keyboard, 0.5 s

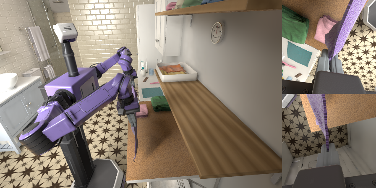R -51 443 538, 17 98 1, 98 -17 6, 3. L -75 443 957, 15 95 28, -94 23 -25, 7. Base. Camera 1647, -2 47 88, 100 3 0

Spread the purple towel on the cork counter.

R> a2 f18 s4 x2 L> a3 f18 w4 k1 e3 j1 x2
